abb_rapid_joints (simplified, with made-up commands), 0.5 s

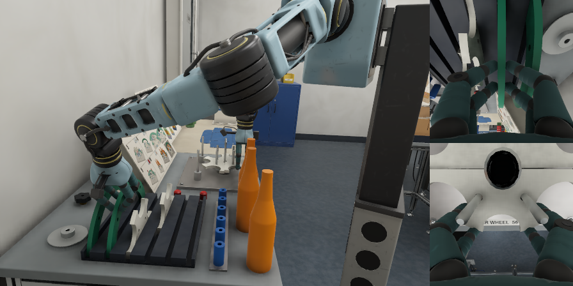R joints 71 32 -118 102 -118 58 -34, 358 -113 35, 0 0 -100, 46 -89 0, 84, tips 19 -50 132, 19 51 132, -19 43 132, -19 -42 133. L joints 6 65 -23 81 89 -61 -161, 433 430 81, 18 -33 -93, 89 46 1, 8, tips 19 13 131, 19 -12 131, -19 -12 132, -19 12 131. Torso joints 856. Base. Camera -78 879 426, 47 -83 -29, -86 -50 4
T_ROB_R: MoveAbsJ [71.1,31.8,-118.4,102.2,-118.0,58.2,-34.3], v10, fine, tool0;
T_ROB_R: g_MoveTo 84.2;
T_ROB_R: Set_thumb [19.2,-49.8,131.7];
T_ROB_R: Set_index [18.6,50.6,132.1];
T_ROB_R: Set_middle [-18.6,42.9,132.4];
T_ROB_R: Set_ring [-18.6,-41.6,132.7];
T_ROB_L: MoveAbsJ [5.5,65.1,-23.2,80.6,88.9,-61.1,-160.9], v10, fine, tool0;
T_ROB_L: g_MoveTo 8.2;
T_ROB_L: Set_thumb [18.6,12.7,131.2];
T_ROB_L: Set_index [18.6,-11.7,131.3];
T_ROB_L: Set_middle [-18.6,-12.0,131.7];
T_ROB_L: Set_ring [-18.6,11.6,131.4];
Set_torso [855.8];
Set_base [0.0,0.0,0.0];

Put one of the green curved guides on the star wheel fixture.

T_ROB_R: MoveAbsJ [70.3,31.5,-118.6,101.3,-118.7,57.4,-34.1], v20, fine, tool0;
T_ROB_R: g_MoveTo 69.0;
T_ROB_R: Set_thumb [18.1,-40.6,132.7];
T_ROB_R: Set_index [20.6,35.5,133.2];
T_ROB_R: Set_middle [-16.6,35.7,132.3];
T_ROB_R: Set_ring [-16.6,-34.4,132.7];
T_ROB_L: MoveAbsJ [5.4,65.6,-23.0,81.1,89.1,-61.3,-160.5], v10, fine, tool0;
T_ROB_L: g_MoveTo 0.0;
T_ROB_L: Set_thumb [18.6,-15.5,114.8];
T_ROB_L: Set_index [18.6,25.3,104.7];
T_ROB_L: Set_middle [-18.6,27.5,103.2];
T_ROB_L: Set_ring [-18.6,-25.3,104.8];
Set_base [0.3,-0.2,0.0];
